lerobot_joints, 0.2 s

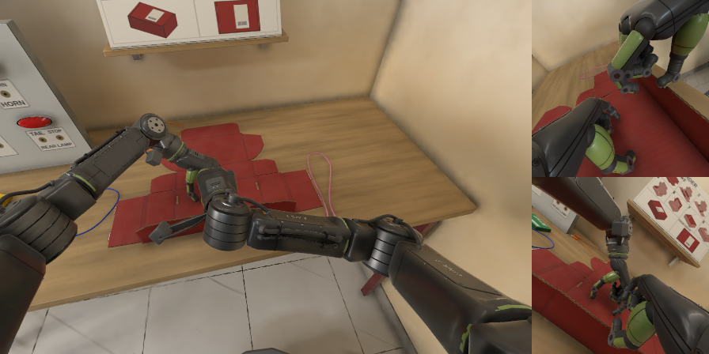R joints 49 9 -73 111 -3 -90 65, 467 77 85, 38 7 -92, 90 20 38, 20, tips 17 22 107, 17 71 108, 6 43 74, -10 40 65, -21 39 59. L joints 66 21 -67 50 105 -80 -57, 533 96 14, -29 -5 -96, -12 99 -1, 42, tips 17 -8 120, 15 -87 122, 6 -44 74, -10 -40 66, -21 -39 60. Torso joints 397. Base. Camera 97 -7 545, 67 -7 -74, -11 -99 0
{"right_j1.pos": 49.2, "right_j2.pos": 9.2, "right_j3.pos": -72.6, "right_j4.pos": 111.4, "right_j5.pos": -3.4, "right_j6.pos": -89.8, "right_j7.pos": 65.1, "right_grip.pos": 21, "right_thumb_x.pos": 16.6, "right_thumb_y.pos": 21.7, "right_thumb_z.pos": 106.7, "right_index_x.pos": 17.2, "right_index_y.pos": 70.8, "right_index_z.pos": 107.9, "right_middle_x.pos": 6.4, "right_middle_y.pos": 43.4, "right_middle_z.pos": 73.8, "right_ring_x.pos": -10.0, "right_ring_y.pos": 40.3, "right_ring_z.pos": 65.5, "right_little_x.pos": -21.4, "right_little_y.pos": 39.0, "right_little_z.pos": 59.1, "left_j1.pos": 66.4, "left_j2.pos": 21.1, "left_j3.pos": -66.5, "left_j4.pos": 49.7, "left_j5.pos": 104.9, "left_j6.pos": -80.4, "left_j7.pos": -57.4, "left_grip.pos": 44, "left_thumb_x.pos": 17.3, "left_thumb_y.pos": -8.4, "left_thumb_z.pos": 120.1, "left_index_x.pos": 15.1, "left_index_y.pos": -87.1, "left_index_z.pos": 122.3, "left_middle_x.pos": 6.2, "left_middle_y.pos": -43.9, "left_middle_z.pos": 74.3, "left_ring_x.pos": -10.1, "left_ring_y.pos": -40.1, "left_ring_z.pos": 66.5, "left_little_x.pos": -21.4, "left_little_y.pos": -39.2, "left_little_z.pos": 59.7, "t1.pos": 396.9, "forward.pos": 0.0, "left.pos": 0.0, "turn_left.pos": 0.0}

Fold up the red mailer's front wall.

{"right_j1.pos": 48.2, "right_j2.pos": 16.5, "right_j3.pos": -69.5, "right_j4.pos": 120.8, "right_j5.pos": 3.3, "right_j6.pos": -92.2, "right_j7.pos": 62.0, "right_grip.pos": 42, "right_thumb_x.pos": 14.4, "right_thumb_y.pos": 8.0, "right_thumb_z.pos": 110.0, "right_index_x.pos": 14.8, "right_index_y.pos": 80.5, "right_index_z.pos": 110.9, "right_middle_x.pos": 6.4, "right_middle_y.pos": 43.4, "right_middle_z.pos": 73.7, "right_ring_x.pos": -10.4, "right_ring_y.pos": 40.4, "right_ring_z.pos": 66.2, "right_little_x.pos": -21.1, "right_little_y.pos": 39.1, "right_little_z.pos": 59.0, "left_j1.pos": 65.3, "left_j2.pos": 21.4, "left_j3.pos": -66.8, "left_j4.pos": 49.9, "left_j5.pos": 104.5, "left_j6.pos": -80.0, "left_j7.pos": -57.6, "left_grip.pos": 28, "left_thumb_x.pos": 13.3, "left_thumb_y.pos": -10.9, "left_thumb_z.pos": 123.6, "left_index_x.pos": 14.1, "left_index_y.pos": -79.7, "left_index_z.pos": 125.8, "left_middle_x.pos": 6.2, "left_middle_y.pos": -43.9, "left_middle_z.pos": 74.6, "left_ring_x.pos": -10.1, "left_ring_y.pos": -40.1, "left_ring_z.pos": 66.5, "left_little_x.pos": -21.1, "left_little_y.pos": -39.2, "left_little_z.pos": 60.0, "t1.pos": 396.2, "forward.pos": -0.1, "left.pos": 0.0, "turn_left.pos": 0.0}
